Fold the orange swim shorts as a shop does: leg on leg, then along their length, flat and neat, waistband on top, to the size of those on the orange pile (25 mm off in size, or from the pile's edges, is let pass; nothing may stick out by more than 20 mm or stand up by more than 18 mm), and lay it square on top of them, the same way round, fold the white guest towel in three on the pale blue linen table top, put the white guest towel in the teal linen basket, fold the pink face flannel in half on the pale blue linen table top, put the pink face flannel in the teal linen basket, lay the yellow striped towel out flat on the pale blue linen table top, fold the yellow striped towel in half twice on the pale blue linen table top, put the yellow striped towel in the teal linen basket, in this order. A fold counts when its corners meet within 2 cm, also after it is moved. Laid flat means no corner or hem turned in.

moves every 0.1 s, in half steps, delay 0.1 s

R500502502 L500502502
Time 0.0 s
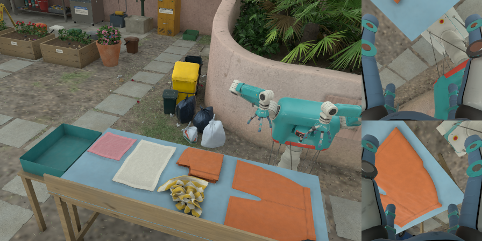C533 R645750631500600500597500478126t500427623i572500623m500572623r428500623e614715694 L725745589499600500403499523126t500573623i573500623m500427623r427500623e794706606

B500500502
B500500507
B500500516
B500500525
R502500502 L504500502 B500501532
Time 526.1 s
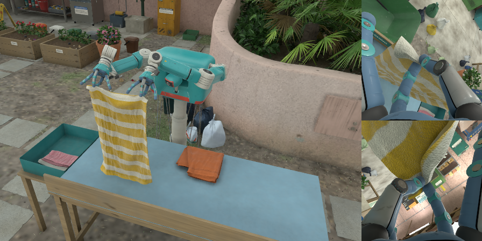C533 R398667577476558422483418445000t500497623i585500618m500511625r417500619e394684678 L463666556476558422483418445001t500504625i575500622m500490625r425500622e544657610

R491500472486498504500 L487506474490500504500
R491500470486498502500 L485506472490500504500
R493500470486498502500 L483504473488502504500
R497498472486498502500 L483504479488502502500
R501492476484496505500 L485504482488502502500
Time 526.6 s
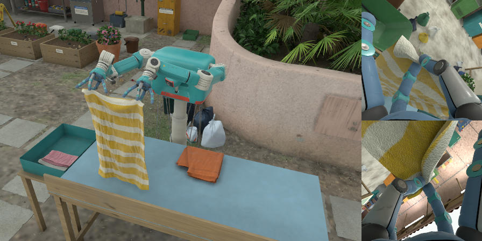C533 R394668567475548416487412454000t500497623i585500618m500511625r417500619e396685676 L460667547474548416486413454001t500504625i575500622m500490625r425500622e543659610

R505488478484496505500 L486502484488502504500
R507488476484494505500 L485502482488502504500
R511484476482494507500 L485504482488502502500
R515482480482494507500 L484506489490504502500
R520478485484492505500 L484504497492504502500
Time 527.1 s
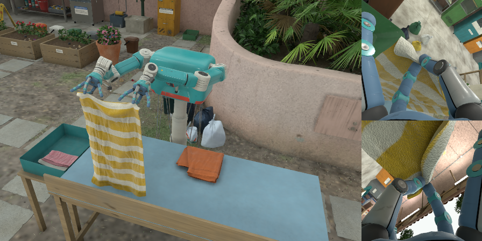C533 R391668558473538411490407463000t500497623i585500618m500511625r417500619e399686674 L456667539472539412488408463001t500504625i575500622m500490625r425500622e539661612

R524474487484492505500 L484502503492504502500
R528472491484492505500 L482502509492506502500
R532470495486490504500 L480500515492508502500
R536468497486490506500 L481502521494508502500
R540464499486490506500 L479502525494508500500
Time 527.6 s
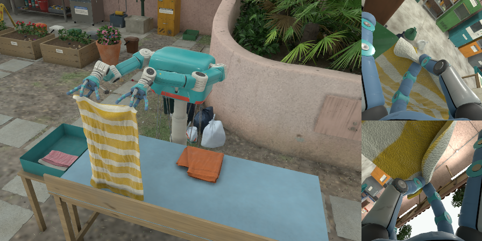C533 R388669552473532409491405469000t500497623i585500618m500511625r417500619e402686671 L454668532472532410491405469001t500504625i575500622m500490625r425500622e536663613

R542464505486490504500 L481500529
R542462511 L483498533
L485498536498510500500
R546460513490488504500
R546460513
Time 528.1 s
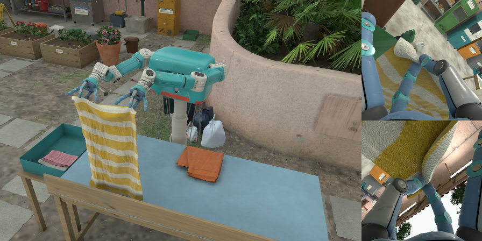C533 R388670550472530409492405471000t500497622i585500618m500511625r417500619e403686671 L454668531472530409491405471001t500504625i575500622m500490625r425500622e535664613

hold
hold
hold
R542462515 L483500537
R538462515 L483498535
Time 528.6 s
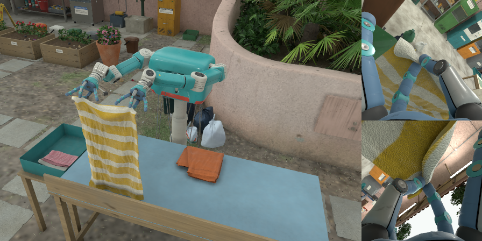C533 R388670550473530409492405471000t500497622i585500618m500511625r417500619e403686671 L454668531472530409491405471001t500504625i575500622m500490625r425500622e535664613

hold
hold
hold
L483500539
hold
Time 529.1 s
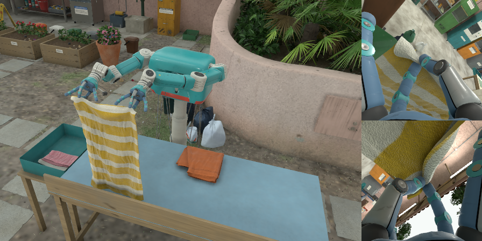C533 R387670551473531409492405471000t500497622i585500618m500511625r417500619e403686671 L454668530472530409491405471001t500504625i575500622m500490625r425500622e535664614

hold
hold
hold
hold
hold
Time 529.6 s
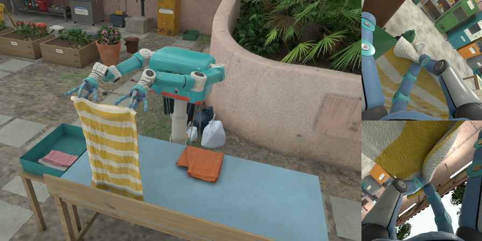C533 R387670551473531409492405471000t500497622i585500618m500511625r417500619e403686671 L454668530472530409491405471001t500504625i575500622m500490625r425500622e535664614

hold
R544462515
hold
hold
hold
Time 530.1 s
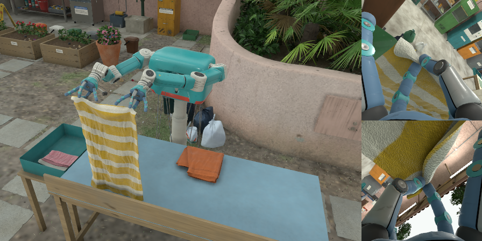C533 R387670551473530409492405471000t500497622i585500618m500511625r417500619e402686671 L454668530472530409491405471001t500504625i575500622m500490625r425500622e535664614

hold
hold
hold
hold
hold
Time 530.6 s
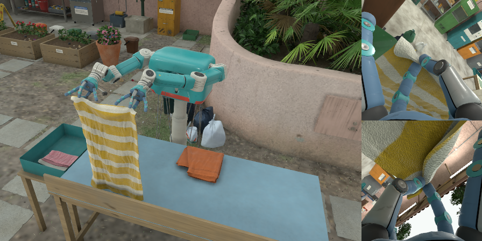C533 R387670551473530409492405471000t500497622i585500618m500511625r417500619e402686671 L454668530472530409491405471001t500504625i575500622m500490625r425500622e535664614

hold
hold
hold
hold
hold
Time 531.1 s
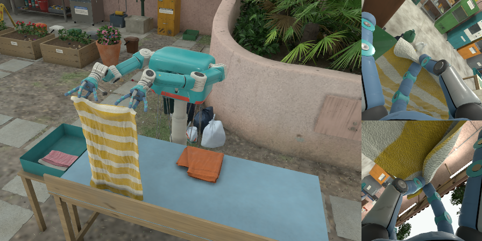C533 R386670551473530409492405471000t500497622i585500618m500511625r417500619e402686671 L454668530472530409491405471001t500504625i575500622m500490625r425500622e535664614

L483498539
hold
hold
hold
hold
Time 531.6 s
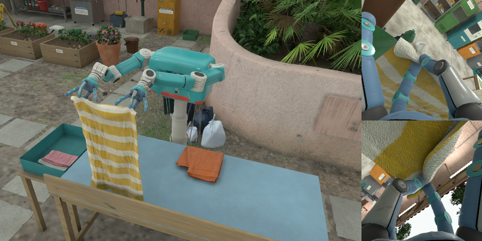C533 R387670551473530409492405471000t500497622i585500618m500511625r417500619e402686671 L454668530472530409491405471001t500504625i575500622m500490625r425500622e535664614

hold
hold
R544468513 L483506543
R544476515 L483514543
R543484517492490504500 L485520540500508498500
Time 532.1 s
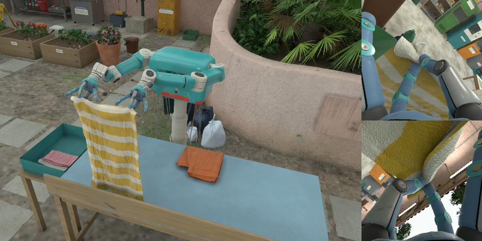C533 R386671551473530409492405471000t500497622i585500618m500511625r417500619e402687671 L454669530472530409491405471001t500504625i575500622m500490625r425500622e535664613

R541486519492490502500 L485520540
R541490519492490502500 L485524542502508500500
R539496521494492502500 L489528542
R539500525496492502500 L491530544502508498500
R537506529496492502500 L495530546502506498500
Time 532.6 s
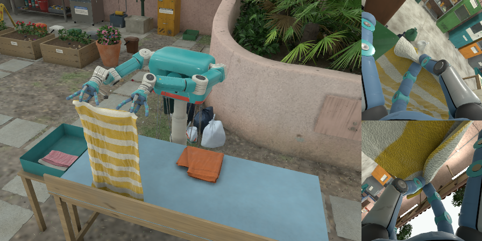C533 R387678553472533410491405469000t500497623i585500618m500511625r417500619e401692673 L455676532472532409491405469001t500504625i575500622m500490625r425500622e537667611

R533508533496494500500 L497532546504504498500
R531510535498494500500 L499532546504504498500
R529512537498494500500e514502488 L503532544504504498500
R525516537500496500500 L507532540504502498500
R521518537500496500500 L509532536506500498500
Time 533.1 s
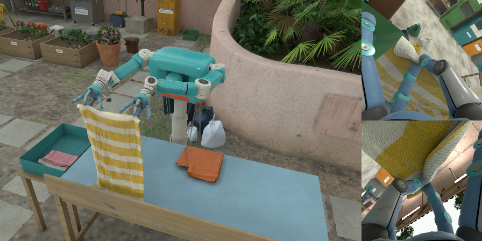C533 R389686560473536411490407466000t500497623i585500618m500511625r417500619e397699678 L457685538473535411490406466001t500504625i575500622m500490625r425500622e542672609

R519522535502496498500 L507532536506500498500
R515524534502498498500 L507532534504500498500
R515526534502498498500 L509534532504500498500
R513528534504498498500 L509534532506500498500
R509530534504500498500 L507532534506500498500
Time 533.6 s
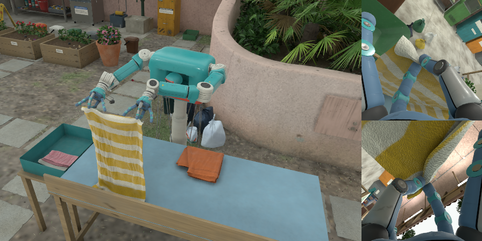C533 R391695568474540412489408462000t500497623i585500618m500511625r417500619e395706684 L460693546473540412489408462001t500504625i575500622m500490625r425500622e545676607

R507530534504500498500 L507532534506500498500
R505532532504500498500 L507532534
R505532532504500498500 L507532534504500498500
R505532532506500498500 L507532532506500498500
R505532532 L507532532506500498500
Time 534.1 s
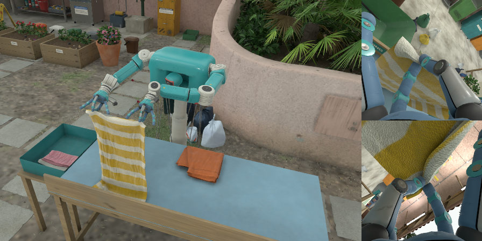C533 R393704575474544414488410458000t500497623i585500618m500511625r417500619e393712690 L462702553474544414487410458001t500504625i575500622m500490625r425500622e548681606

R507532532504500498500 L507532534504500498500
R507532534506500498500 L507530534504500498500
R507530534506500498500 L507530534506500498500
R507532532504500498500 L507532534506500498500e500520502
R507532532504502498500 L507532534506500498500e502514500
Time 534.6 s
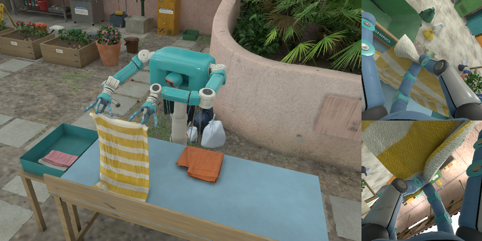C533 R396712583475548416487413453000t500497623i585500618m500511625r417500619e392718695 L464711561474548416486413454001t500504625i575500622m500490625r425500622e549685606

R507532534506500498500 L507532534506500498500e500522502
R505532534506500498500 L507532534506500498500e504528502
R505528532504500498500 L507530534506500498500
R507534534506500496500 L507532534
R507528532506500498500 L507530534504500498500
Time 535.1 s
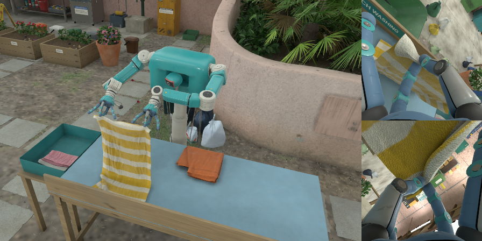C533 R398721590475553419485415449000t500497623i585500618m500510625r417500619e391723702 L466719568475553419485415449001t500504625i575500622m500490625r425500622e551689606

R507528532504500498500 L507530534506500496500
R505528530504500498500 L505526530
R503524526504502498500 L505524528504500498500
R503520524504502498500 L505522526504500498500
R505518520 L505518522504500498500
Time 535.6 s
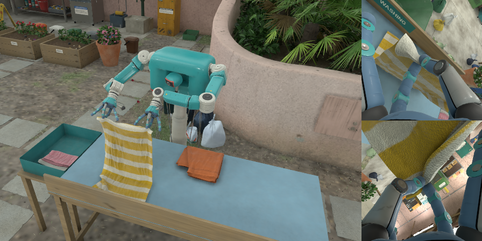C533 R400728597476557421484418445000t500497623i585500618m500510625r417500619e391726707 L468726575476557421484418446000t500504625i575500622m500490625r425500622e551693606

R503516518502500498500 L503514518
R501512516 L501512516502500500500
L500508512
R498502506500500500500
L498500506
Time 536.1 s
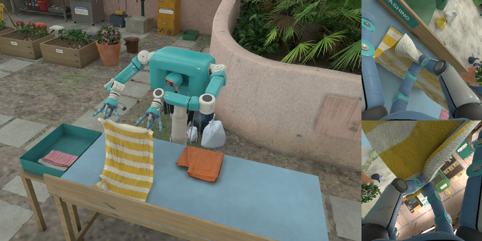C533 R401731600476558422483419444000t500497623i585500618m500510625r417500619e391728710 L469729578476558422484419444000t500504625i575500622m500490625r425500622e551695607

hold
hold
hold
L498500508
R502500504 L496500510
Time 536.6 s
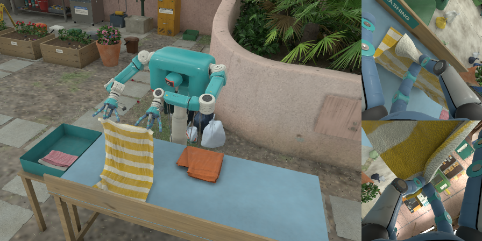C533 R401731600476558422483419444000t500497623i585500618m500510625r417500619e391728710 L469729578476558422484419444000t500504625i575500622m500490625r425500622e551695607

L494500510
L496500508
hold
hold
hold
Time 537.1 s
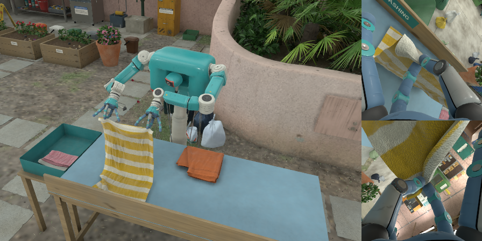C533 R401731599476558422483419444000t500497623i585500618m500510625r417500619e391728709 L469729578476558422484419444000t500504625i575500622m500490625r425500622e551695607

hold
hold
hold
R498496502 L498496502
R496492496498500500500 L496492498498500500500
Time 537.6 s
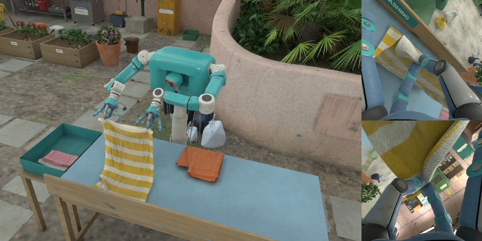C533 R401730599476558422483419444000t500497623i585500618m500510625r417500619e391728709 L469729578476558422484419444000t500504625i575500622m500490625r425500622e551695607

R494488492 L494488494
R494484492496500500500 L494486492498500500500
R494482490496500500500e508478452 L494482490496500500500
R492482486496500500500 L494478488496500500500
R491478484496500502500 L494476486496500500500
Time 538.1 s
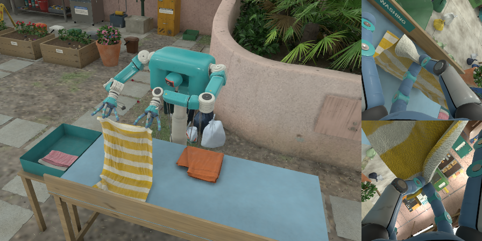C533 R400726596476556421484417446000t500497623i585500618m500510625r417500619e391726707 L467725575476556421484417446000t500504625i575500622m500490625r425500622e550693606

R493476484496500502500 L491476484496500502500
R491472480494500500500 L491474482494500502500
R489472478494500500500 L491472480494500502500
R489470476494500500500 L489468478494500500500
R489468474492500500500 L489466474494500500500
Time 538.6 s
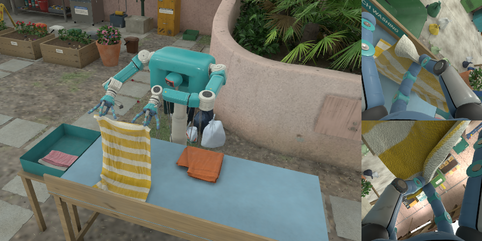C533 R398719589475553419485415450000t500497623i585500618m500510625r417500619e391722701 L466717568475552418485415450000t500504625i575500622m500490625r425500622e550689606

R487466472492500502500 L489466474494500502500
R487466472494500502500 L489466474494500502500
R489464474494500500500 L489466474492500502500
R489464474492500500500 L489466474492500502500
R489466472490500502500 L489466474492500502500
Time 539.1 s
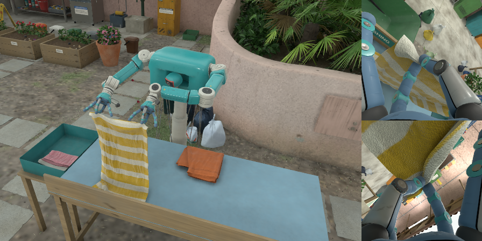C533 R395709580475547416487412455000t500497623i585500618m500511625r417500619e392717695 L463708559474547415487412455000t500504625i575500622m500490625r425500622e549684606

R487468472490502502500 L489464474492500502500
R489468472490500502500 L489466474492500502500
R489466472490500502500 L489468474490500502500
R489464472490500502500 L489468474490500502500
R491464472490500502500 L489468474490500502500
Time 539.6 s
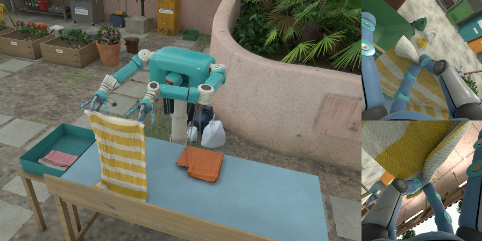C533 R392700570473539412489408463000t500497623i585500618m500511625r417500619e394712688 L460698549474539412489408462001t500504625i575500622m500490625r425500622e547679606

R493464472488498502500 L489468474490502504500
R497462472488498502500 L489468474490502504500
R499458474488498502500 L491468474490500502500
R503454476486496502500 L491466474490500502500
R507450476486496504500 L489466478490500502500
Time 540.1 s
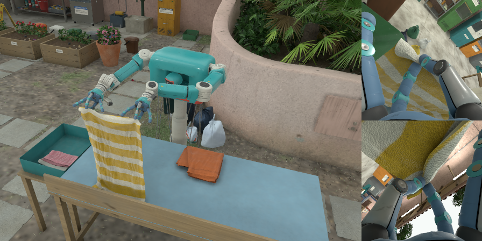C533 R389691561472531409491405470000t500498622i585500618m500511625r417500619e397706682 L458689540472530409491405471001t500504625i575500622m500490625r425500622e544676607

R511446478486494504500 L486466484490502502500
R517446479486494504500 L486468490492504502500
R521444483484494505500 L484468497492504502500
R528442487484492505500 L482472503494506502500
R532440489486490504500 L480474509494506502500
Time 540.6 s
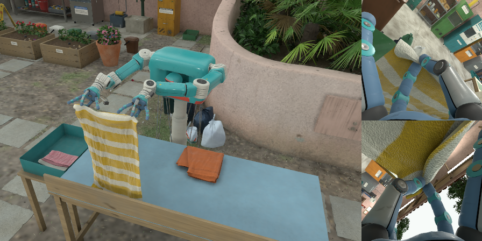C533 R387682553471523407494403478000t500498622i585500618m500511625r417500619e400699676 L455680532472523407493403478001t500504625i575500622m500490625r425500622e540672610

R536440491486490504500 L478474515494508502500
R540438495486490504500 L477476521494510500500
R544440497486488504500 L477478525496510500500
R546438499484488505500 L475480529496510500500
R550438502 L473484535496510500500
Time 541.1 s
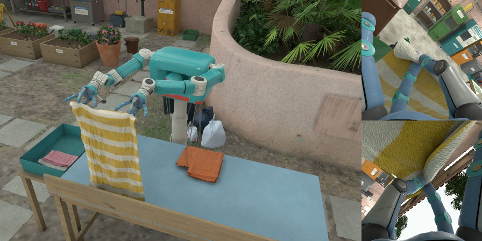C533 R385676547472519406495402482000t500498622i585500618m500511625r417500619e403693672 L454674527472519406495402482001t500504625i575500622m500490625r425500622e536670612

R554440504486488504500 L475488539496510500500
R554444508 L475492543
L475496547498512500500
hold
hold
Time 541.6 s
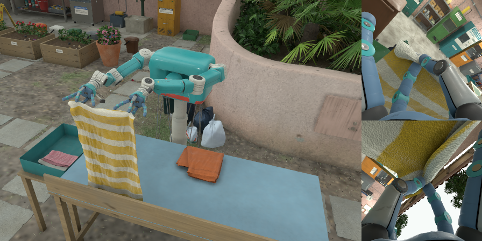C533 R384674546471518406495402483000t500498622i585500618m500511625r417500619e404691670 L453672525472517405495401484001t500504625i575500622m500490625r425500622e534668613

hold
hold
R560450514
R560448514 L476500549
R560448514
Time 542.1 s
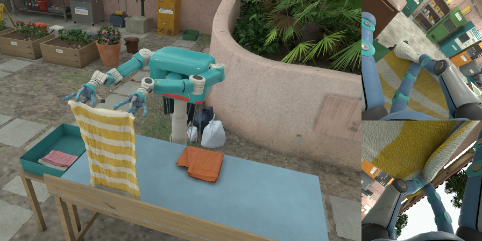C533 R385674546471518406495402483000t500498622i585500618m500511625r417500619e404691670 L453672525472517405495401484001t500504625i575500622m500490625r425500622e534668613

hold
hold
hold
hold
L475500547
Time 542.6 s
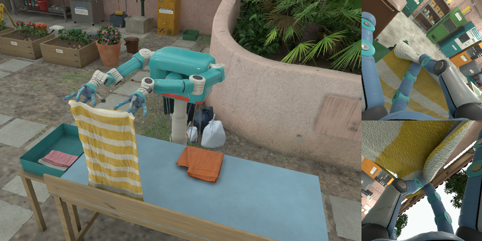C533 R385673546471518406495402483000t500498622i585500618m500511625r417500619e405691670 L453672525472517405495401484001t500504625i575500622m500490625r425500622e534669613

hold
hold
hold
hold
hold
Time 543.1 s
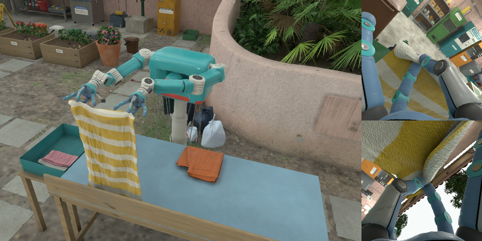C533 R385673546471518406495402483000t500498622i585500618m500511625r417500619e405691670 L453672525472517405495401484001t500504625i575500622m500490625r425500622e534669613

hold
hold
hold
hold
hold
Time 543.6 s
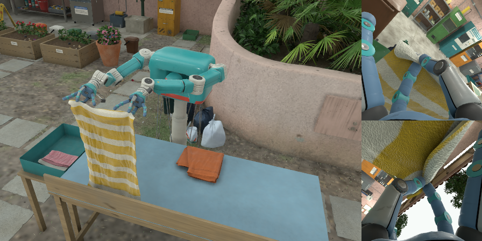C533 R385673546471518406495402483000t500498622i585500618m500511625r417500619e405691670 L453672525472517405495401484001t500504625i575500622m500490625r425500622e534669613

R556450514
hold
hold
hold
hold
